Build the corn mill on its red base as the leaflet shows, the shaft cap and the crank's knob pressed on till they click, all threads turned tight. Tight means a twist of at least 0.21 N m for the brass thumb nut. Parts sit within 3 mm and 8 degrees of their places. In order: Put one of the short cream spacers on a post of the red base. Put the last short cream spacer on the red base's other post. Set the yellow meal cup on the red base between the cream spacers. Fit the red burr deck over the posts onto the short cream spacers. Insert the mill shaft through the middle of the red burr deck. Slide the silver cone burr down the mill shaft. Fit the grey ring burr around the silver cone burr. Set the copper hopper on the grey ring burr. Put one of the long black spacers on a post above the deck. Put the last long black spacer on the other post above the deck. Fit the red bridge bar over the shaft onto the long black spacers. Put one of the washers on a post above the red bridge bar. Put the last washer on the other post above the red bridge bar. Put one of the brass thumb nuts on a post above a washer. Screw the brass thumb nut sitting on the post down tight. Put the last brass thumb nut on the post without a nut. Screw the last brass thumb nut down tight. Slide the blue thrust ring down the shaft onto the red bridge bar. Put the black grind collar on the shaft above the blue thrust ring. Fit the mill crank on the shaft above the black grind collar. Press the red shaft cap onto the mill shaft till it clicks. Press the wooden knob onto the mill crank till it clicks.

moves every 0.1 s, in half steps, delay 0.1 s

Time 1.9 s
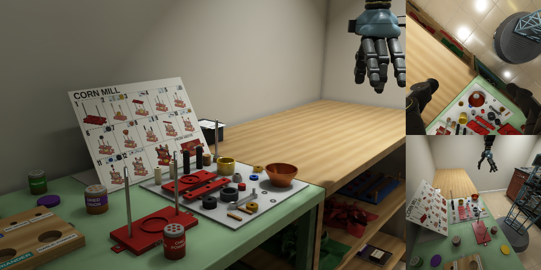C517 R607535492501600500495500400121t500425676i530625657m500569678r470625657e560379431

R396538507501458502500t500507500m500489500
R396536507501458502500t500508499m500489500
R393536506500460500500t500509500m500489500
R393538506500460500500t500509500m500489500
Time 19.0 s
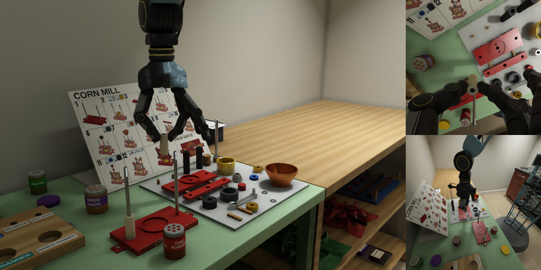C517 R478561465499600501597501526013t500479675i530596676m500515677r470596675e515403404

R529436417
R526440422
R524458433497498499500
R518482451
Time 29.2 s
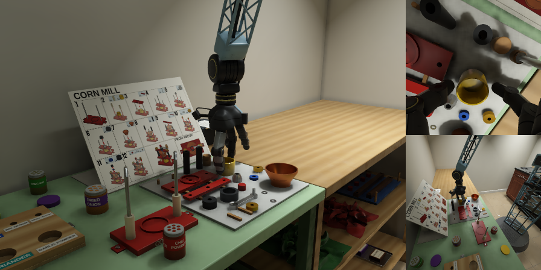C517 R518597511500600500537500593068t500453675i530625657m500544678r470624657e544431453

Rt500503500m500497500
Rt500505500m500495500
hold
Rt500505500m500495500
Rt500505500m500495500
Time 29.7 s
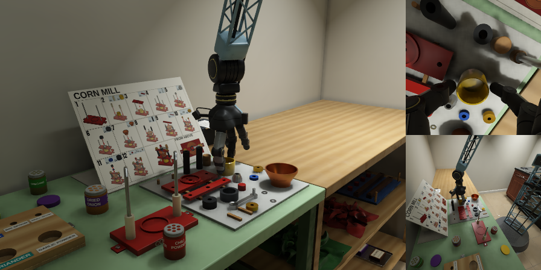C517 R518597511500600500537500593060t500457675i530625657m500540678r470624657e544431453

Rm500495500
Rt500504500m500495500
Rt500501500m500499500
Rt500505499i500498501m500491498r500497503
Rt500511498i500495505m500483496r500493506
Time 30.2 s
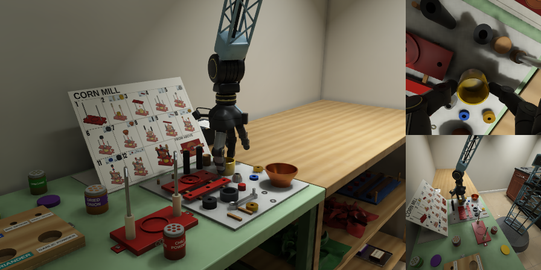C517 R518597511500600500537500593053t500460676i530624657m500536678r470624657e544431453

Rt500515497i500493506m500478494r500493506
Ri500492506r500492506
R500488500t500516497i500492506m500478494r500492506
R500468500i500492506r500492506
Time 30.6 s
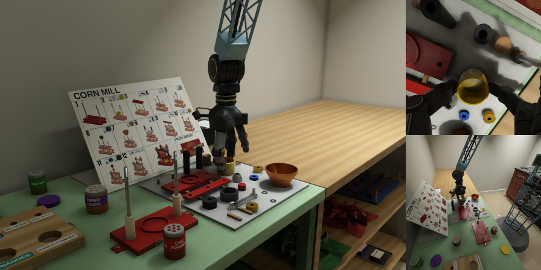C517 R518597511500600500537500593050t500462676i530615665m500534678r470616664e544431453

R500442500i500492505r500492505
R500418500i500492505m500477494r500492505e513432484
R498400501i500492505r500492505e518418480
R499388498i500492504r500492505e517412472
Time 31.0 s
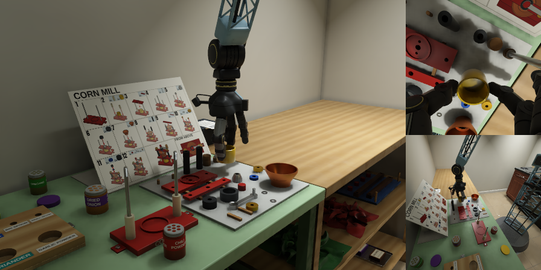C517 R518585511500600500538500593049t500462676i530606671m500535678r470606671e545423450

R493394486500492500500
R481412466500480500500
R467438440499466498500i500495502
R456460416499454498500
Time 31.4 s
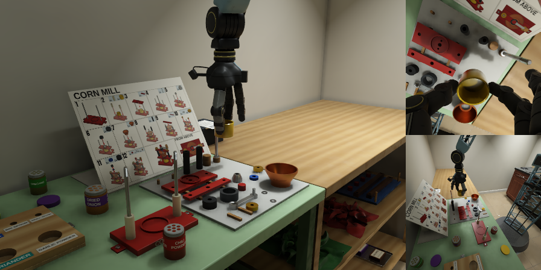C517 R515565506500600501529499596049t500462676i530599674m500535678r470599675e548406444

R446472401497446499500
R445476397497444499500
R445476399499444498500
R445476399500444500500
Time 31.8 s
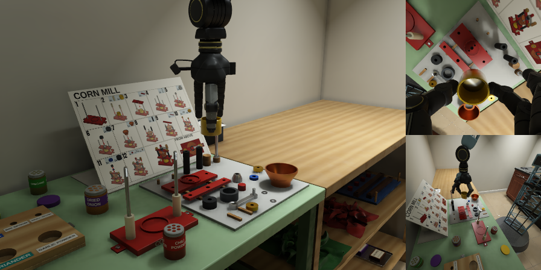C517 R505559487500600500493500600049t500462676i530595676m500535678r470599675e545396435

R445476397498444501500
R445476397498444501500
R445478399497444499500
R445480399500444500500
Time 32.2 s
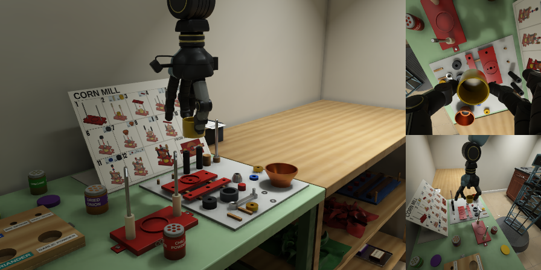C517 R494555467500600500455500589049t500462676i530595676m500535678r470599675e541389426

R445484397500444500500
R445490397500444500500
R445500399497444499500e476498470
R449512404497446499500e474508476
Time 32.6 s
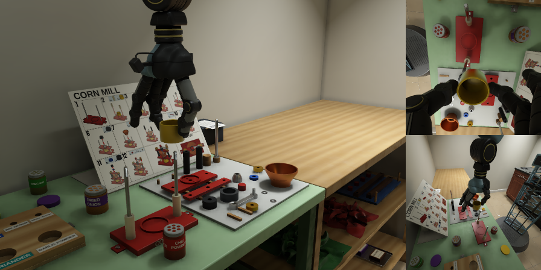C517 R483552446500600501424499565049t500462676i530595676m500535678r470599675e537385417

R457534420498456501500e467524485
R470560443500470500500e457542495
R484586470500484500500e452562507
R494606489
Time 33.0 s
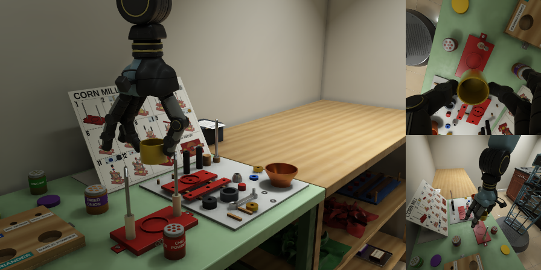C517 R475560432501600500409500542049t500462676i530595676m500535678r470599675e530389413

R500614500
R503612501
R500596500
R502574499
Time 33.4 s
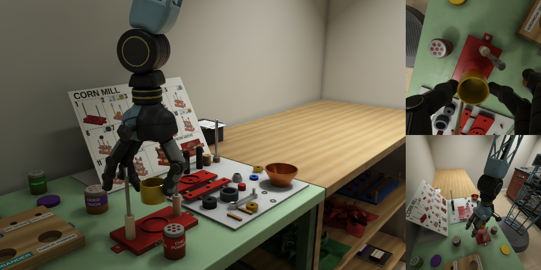C517 R474583431501600500408501540049t500462676i530595676m500535678r470599675e520406416

R503546501
hold
hold
hold
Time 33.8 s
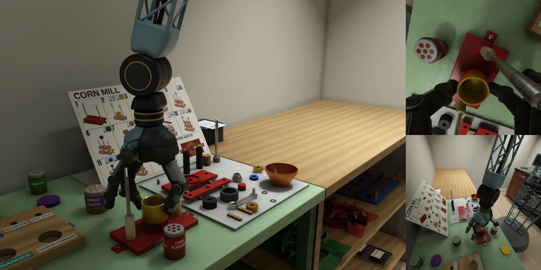C517 R474591431500600500409500540049t500462676i530595676m500535678r470599675e516415417

R500500500
R500502500
R499514498
R500524496
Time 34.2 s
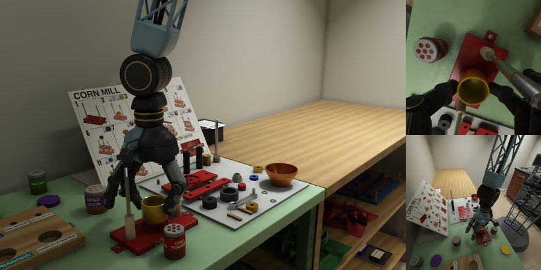C517 R474591431500600500409500540049t500462676i530595676m500535678r470599675e516415417

R500526496
R499516498
R500506500
hold
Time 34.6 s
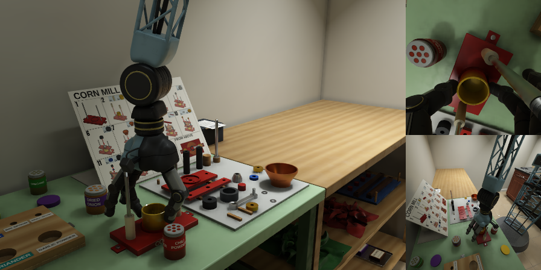C517 R474596431500600500409500540049t500462676i530595676m500535678r470599675e515419417

hold
Rt500507498m500488497
Rt500499500m500499500
Rm500501500
hold
Rt500499500m500501500
hold
Rt500495500i500502499m500505500r500502499
Rt500491500i500515492m500509500r500513492
Ri500517491r500519488
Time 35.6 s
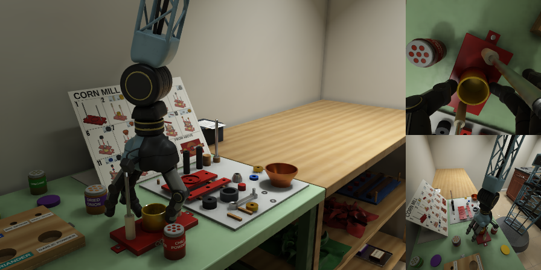C517 R474596431500600500409500540056t500459676i530595676m500538678r470599675e515419417

Rt500495500i500516490r500518487
Ri500515489r500511491
Ri500513490r500505496
hold
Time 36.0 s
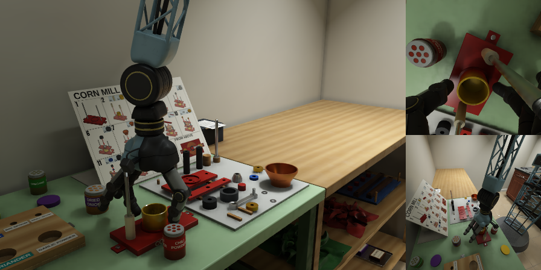C517 R474596431500600500409500540070t500452676i530615664m500546678r470617664e515419417

hold
R500488500r500505496
R500468500i500501499r500504496
R500440500
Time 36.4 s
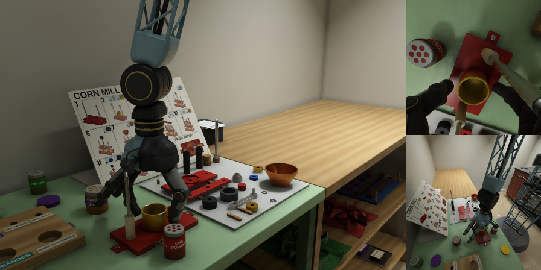C517 R474595431500600500409500540071t500452676i530624658m500546678r470622660e515418417

R500416500
R500400500
R501394502
R504396511500502500500
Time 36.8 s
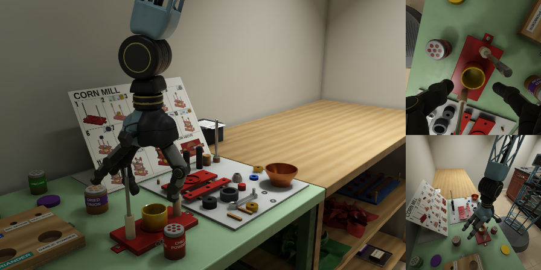C517 R474580431500600500409500540071t500452676i530624657m500546678r470624657e520405415

R509406529499506498500
R516424554499510498500
R521446580499514498500
R527474597498516501500e547496553
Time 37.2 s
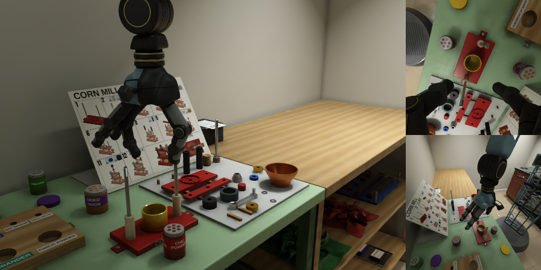C517 R476561436500600501410500544071t500452676i530624657m500546678r470624657e529391415

R529504600498516501500e536520561
R528532598500516500500e521540563
R525552591500516500500
R523564585500516500500
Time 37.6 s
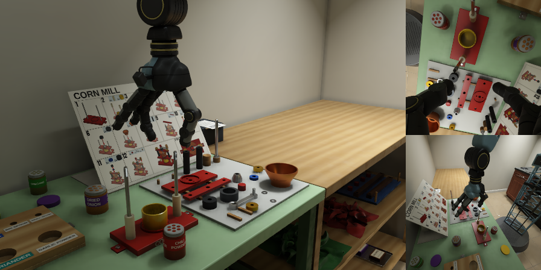C517 R481560455500600500415500553071t500452676i530624657m500546678r470624657e537394426

R524570583502514499500
R524572581502514499500
R522572577501514502500
R522568575501514502500
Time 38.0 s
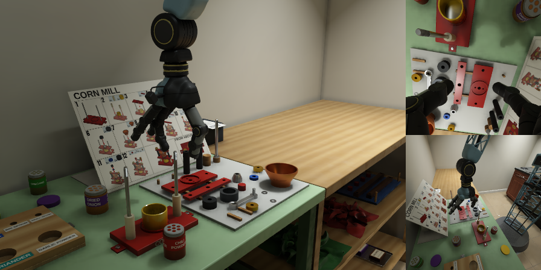C517 R486574472501600500421501562071t500452676i530624657m500546678r470624657e537407437

R523566573503512501500
R517560558503510501500
R511552534
R504534518
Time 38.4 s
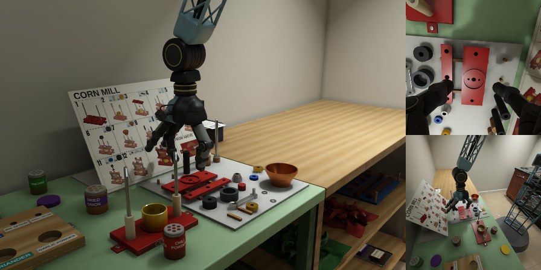C517 R490587486500600500427500568071t500452676i530624657m500546678r470624657e539421445

R502516506500502500500
hold
hold
hold
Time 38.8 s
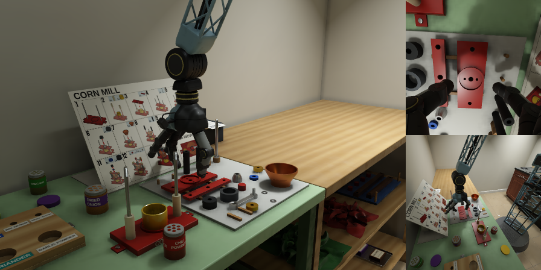C517 R491592489500600499428500570071t500452676i530624657m500546678r470624657e539426447

R500520500
R502540499
R501550497
R500538500
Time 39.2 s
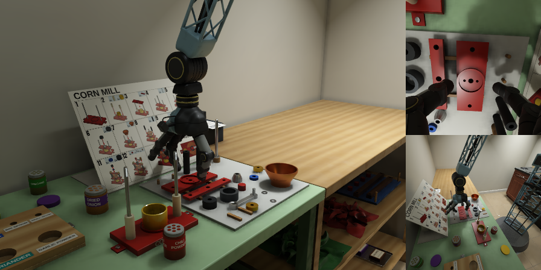C517 R491595488500600499428501570071t500452676i530624657m500546678r470624657e538429448

R500522500503500501500
hold
hold
hold
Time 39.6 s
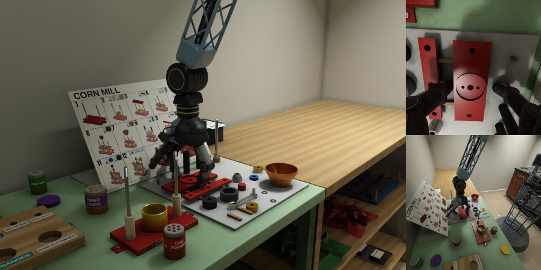C517 R491601489500600500428500570071t500452676i530624657m500546678r470624657e537433448

Rt500502500m500498500
Rt500505500m500495500
hold
Rt500505500m500495500
Rt500499500m500495500
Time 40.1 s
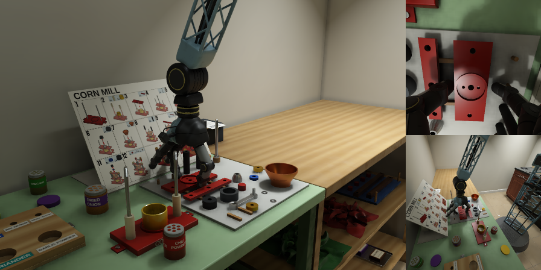C517 R491601488500600500428499570066t500454676i530624657m500543678r470624657e537433448

Rm500495500
Rm500495500
Rm500495500
Rm500495500
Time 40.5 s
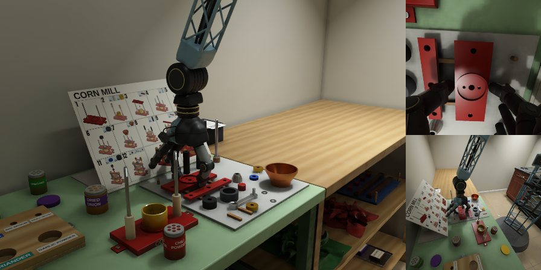C517 R491601489500600500428499570061t500454676i530624657m500538678r470624657e537433448

Rm500495500
Rt500505500i500499501m500494499r500499501
Rt500512498i500494505m500483496r500494505
Rt500520496i500493506m500473491r500493506
Rt500520496i500492506m500472491r500492506
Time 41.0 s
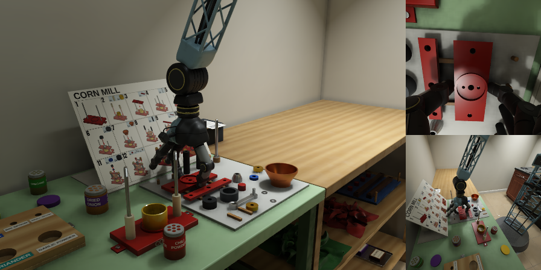C517 R491601488500600500428500570055t500456676i530621660m500534678r470621660e537433448

R500498500t500521495i500492506m500471490r500492506
R497482499i500492506r500492506
R499462496t500521496i500492505r500492505
R494438483i500492505r500492505
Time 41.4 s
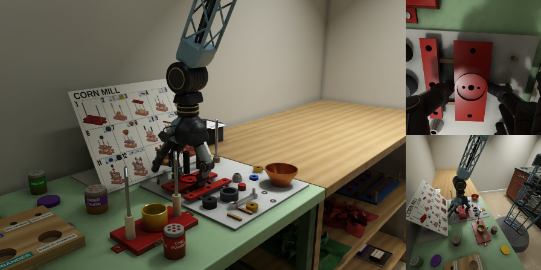C517 R491599488500600500428500570054t500456675i530612667m500533677r470612667e537432448

R492426467i500492505r500492505
R484420446i500492505r500492505
R479420433i500492504r500492504
R478420425i500493503r500493503
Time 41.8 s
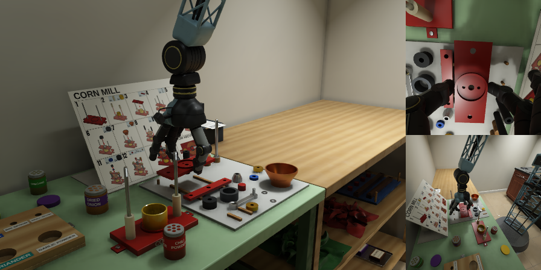C517 R489585481499600501428499570054t500457676i530602673m500533677r470602673e537419443

R478420425i500495502r500494502
R478422425
R478422425
R477426421e502436448
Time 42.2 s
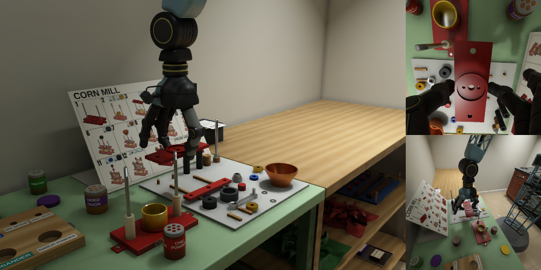C517 R484569466499600501428499570054t500457676i530596675m500533677r470595676e535403432

R478432418e501440446
R475444411
R473454405
R473472403
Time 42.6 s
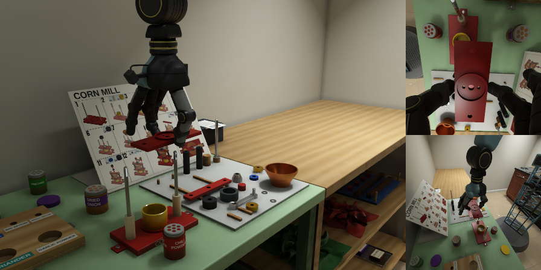C517 R480557449499600501428499570054t500457676i530596676m500533677r470594676e534391420

R475488411
R481506432
R487516458
R495514481
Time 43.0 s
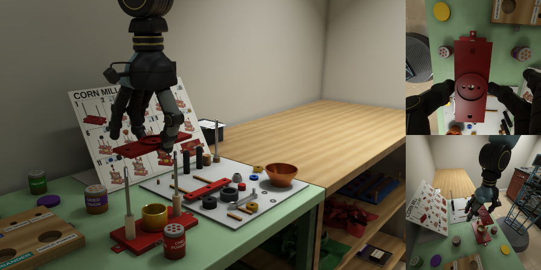C517 R475556433500600501428499570054t500457676i530596676m500533677r470594676e529387408

hold
hold
hold
hold
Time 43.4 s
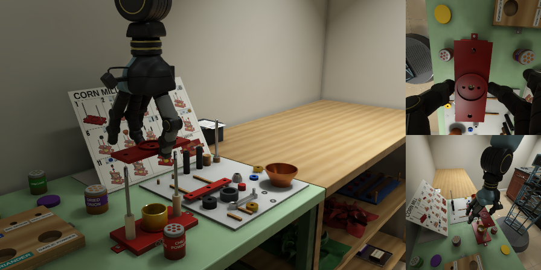C517 R475557431500600501428499570054t500457676i530596676m500533677r470594676e528388407

R499510503498500501500
R499522503497500503500
R499526503
R497520503
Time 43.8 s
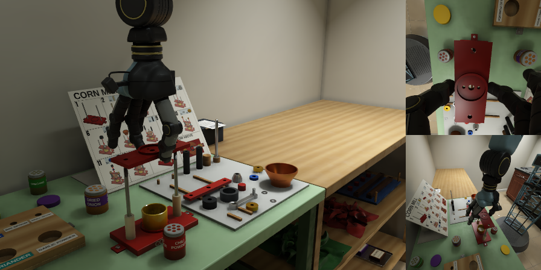C517 R474560432499600499428500570054t500457676i530596676m500533677r470594676e527390409

R498514501
R500510500
hold
R500500500
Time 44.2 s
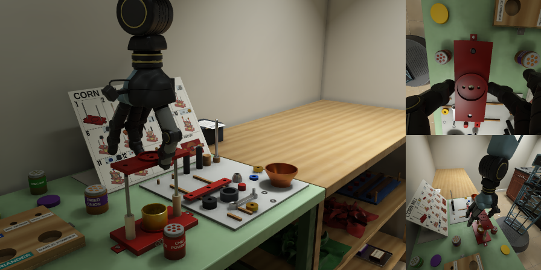C517 R474563432498600499428499570054t500457676i530596676m500533677r470594676e526392411

R502498499
hold
hold
hold
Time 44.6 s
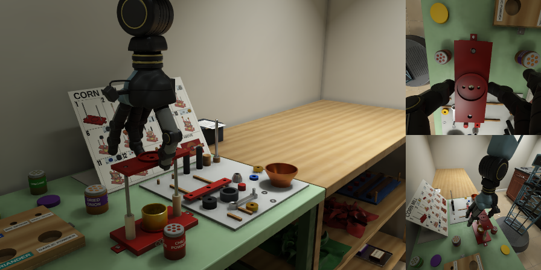C517 R474563432498600499428499570054t500457676i530596676m500533677r470594676e526392411

R500518500
R500540500
R500564500
R500572500
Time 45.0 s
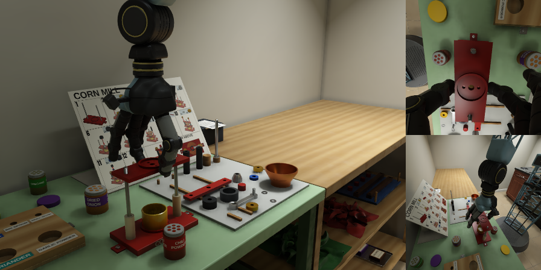C517 R474569432498600499428499570054t500457676i530596676m500533677r470594676e524395412

R502576499
R500572500
R502562499
R500546500
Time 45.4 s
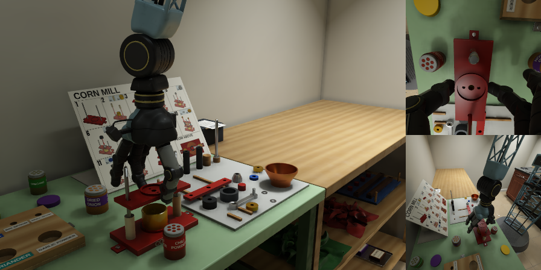C517 R474584432499600499428500570054t500457676i530596676m500533677r470594676e518407414

R504526499
hold
hold
R500498500
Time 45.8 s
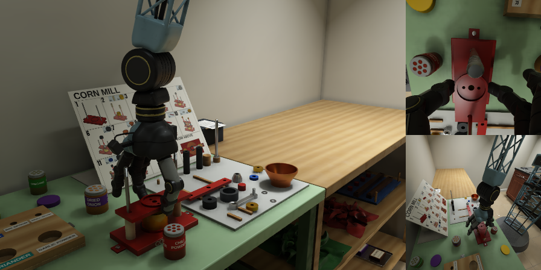C517 R474589432498600499428499570054t500457676i530596676m500534677r470594676e516413415

hold
Rt500510498m500485496
Rt500501500m500500501
Rt500499500m500501500
hold
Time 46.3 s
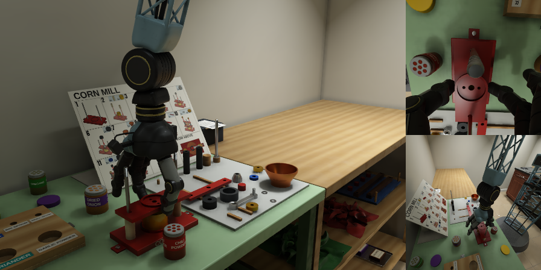C517 R474589432498600499428499570056t500456676i530596676m500535678r470594676e516413415

Rt500499500m500500499
Rt500499500i500502499m500501500r500502499
Rt500495500i500505498m500505500r500506498
Rt500492500i500515492m500511500r500517491
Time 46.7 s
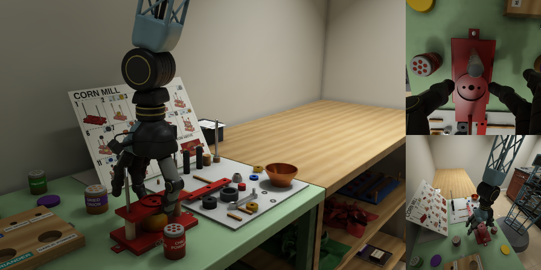C517 R474589432498600499428499570060t500454676i530597675m500537678r470595675e516413415

Rt500494500i500517490m500509500r500520489
Rt500498500i500516489m500505500r500519488
Rt500501500i500514490r500513490
Rt500503500i500510492r500507494
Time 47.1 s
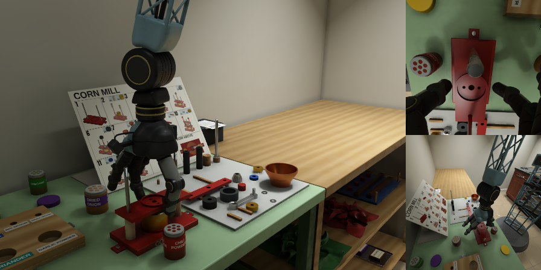C517 R474589432498600499428499570074t500449676i530615664m500546678r470618663e516413415

R500492500i500506495r500505496
R500478500i500502498
R500466500i500503497r500501499
R502464499i500505496
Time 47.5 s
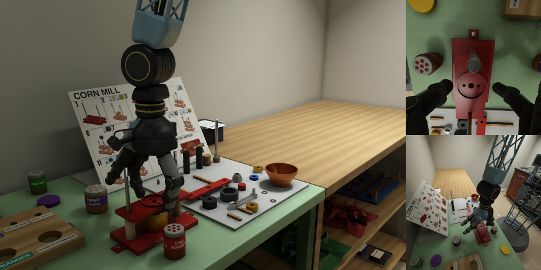C517 R474586432498600499428499570072t500451676i530621661m500546678r470624658e517411415

R502474499r500502498
R500488500
Ri500501499
hold
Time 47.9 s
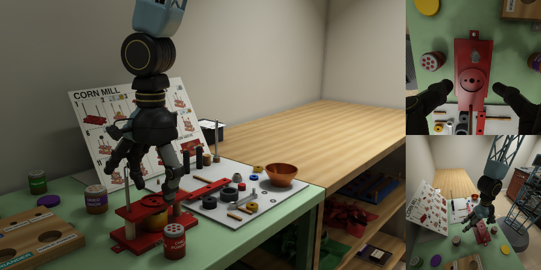C517 R474582432498600499428499570072t500451676i530625657m500546678r470622659e519407414

hold
R500476500t500502500m500498500r500502498
R500450500t500505500m500495500
R501420502t500509500m500492500
R505410507t500511500m500490500r500503497
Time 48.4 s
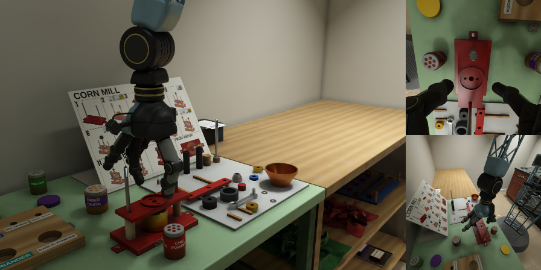C517 R474577432498600499428499570068t500453676i530625657m500544678r470622660e520403413

R510410528500496500500t500512500m500489500
R519424551499492498500t500512500m500488500
R529448579499488498500t500512500m500488500e559472550
R533468594499486498500t500504499m500495499r500503497e558492564
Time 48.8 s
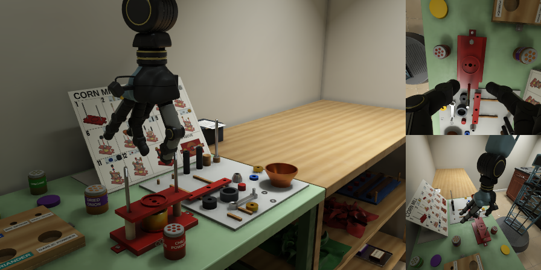C517 R476560437498600500426499568043t500465676i530625657m500531678r470621660e529390413

R537484604499486498500t500515495i500496503m500478492r500501499e553506568
R535492606500486500500t500502500i500500499m500499500r500504496e547512564
R537498606500486500500t500502501i500501499m500502502e545518564
R537502606500484500500t500507499i500500501m500491498r500503497e545522562
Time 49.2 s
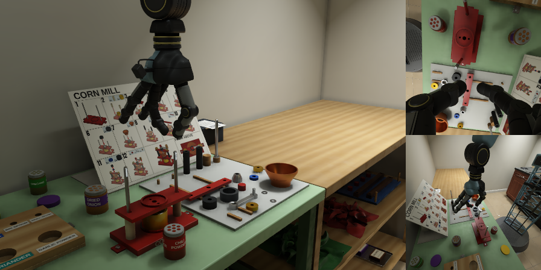C517 R483556456499600499420500560016t500477674i530622659m500515674r470620661e540390426

R539504605500484500500t500499501i500501499m500502501r500504496
R537504606500484500500t500502500i500500501m500498500
R537504606502486499500t500497502i500502499m500508503
R537504604502486499500t500498501
